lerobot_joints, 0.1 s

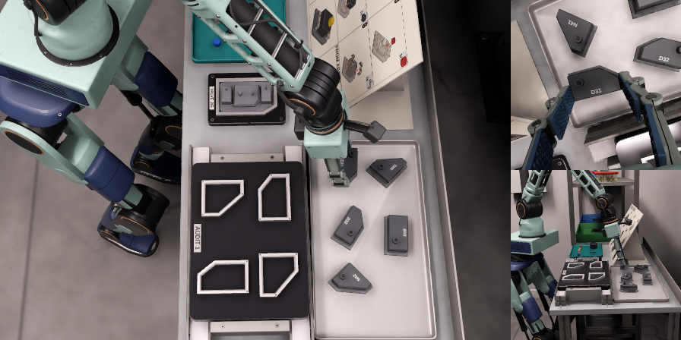R joints 20 30 15 111 -2 26 -22, 553 -41 71, 26 8 -96, 27 -96 -1, 64. Torso joints 375. Camera 571 -528 1229, -13 34 -93, 94 35 0
{"j1.pos": 20.2, "j2.pos": 29.9, "j3.pos": 15.0, "j4.pos": 111.1, "j5.pos": -2.0, "j6.pos": 25.7, "j7.pos": -21.8, "grip.pos": 46, "t1.pos": 374.9}

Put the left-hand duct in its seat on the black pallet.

{"j1.pos": 14.1, "j2.pos": 27.5, "j3.pos": 9.5, "j4.pos": 111.4, "j5.pos": -1.9, "j6.pos": 26.7, "j7.pos": -11.1, "grip.pos": 39, "t1.pos": 374.9}
